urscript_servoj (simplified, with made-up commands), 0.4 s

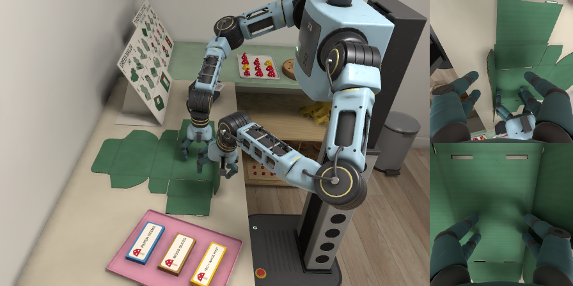R joints 68 11 -107 80 70 -66 -102, 415 0 785, 1 1 -100, -100 3 -1, 73, tips 19 -45 131, 19 45 131, -19 45 131, -19 -45 131. L joints 7 53 -39 127 47 -70 -131, 364 152 857, 19 -31 -93, 98 0 20, 73, tips 19 45 131, 19 -45 131, -19 -45 132, -19 45 131. Torso joints 760. Base. Camera 403 960 1558, -3 -80 -60, -100 1 5
right: servoj([1.1837, 0.1936, -1.8719, 1.3914, 1.2255, -1.1459, -1.7838])
right: rq_move(88)
right: set_thumb([0.019, -0.045, 0.131])
right: set_index([0.019, 0.045, 0.131])
right: set_middle([-0.019, 0.045, 0.131])
right: set_ring([-0.019, -0.045, 0.131])
left: servoj([0.1177, 0.9280, -0.6761, 2.2113, 0.8142, -1.2262, -2.2919])
left: rq_move(87)
left: set_thumb([0.019, 0.045, 0.131])
left: set_index([0.019, -0.045, 0.131])
left: set_middle([-0.019, -0.045, 0.132])
left: set_ring([-0.019, 0.045, 0.131])
set_torso([0.760])
set_base([0.000, 0.000, 0.0000])

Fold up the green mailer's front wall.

right: servoj([1.1858, 0.2826, -1.8907, 1.5190, 1.1896, -1.1422, -1.7361])
right: rq_move(86)
left: servoj([0.1213, 1.0058, -0.6013, 2.0771, 1.2136, -1.2223, -2.5087])
left: set_thumb([0.019, 0.044, 0.130])
left: set_middle([-0.019, -0.046, 0.132])
set_base([0.000, 0.000, -0.0003])
